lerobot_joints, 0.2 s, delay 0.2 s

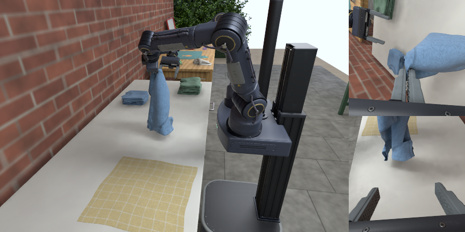R joints 42 28 34 92 17 66 -106, 483 -204 1056, 9 76 -64, 100 -7 6, 90. L joints 23 20 39 90 14 61 -164, 484 72 1168, 12 -74 -67, -12 66 -75, 3. Torso joints 530. Base. Camera 212 1088 1457, 16 -88 -46, -99 -17 -3
{"right_j1.pos": 41.7, "right_j2.pos": 27.5, "right_j3.pos": 34.5, "right_j4.pos": 92.0, "right_j5.pos": 16.7, "right_j6.pos": 65.5, "right_j7.pos": -105.9, "right_grip.pos": 82, "left_j1.pos": 22.8, "left_j2.pos": 20.4, "left_j3.pos": 39.2, "left_j4.pos": 89.8, "left_j5.pos": 14.2, "left_j6.pos": 60.8, "left_j7.pos": -164.1, "left_grip.pos": 2, "t1.pos": 530.0, "forward.pos": 0.0, "left.pos": 0.0, "turn_left.pos": 0.0}

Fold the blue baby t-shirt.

{"right_j1.pos": 41.8, "right_j2.pos": 27.6, "right_j3.pos": 34.5, "right_j4.pos": 92.0, "right_j5.pos": 16.7, "right_j6.pos": 65.5, "right_j7.pos": -105.9, "right_grip.pos": 82, "left_j1.pos": 22.8, "left_j2.pos": 20.4, "left_j3.pos": 39.2, "left_j4.pos": 89.8, "left_j5.pos": 14.2, "left_j6.pos": 60.8, "left_j7.pos": -164.1, "left_grip.pos": 0, "t1.pos": 530.0, "forward.pos": 0.0, "left.pos": 0.0, "turn_left.pos": 0.0}
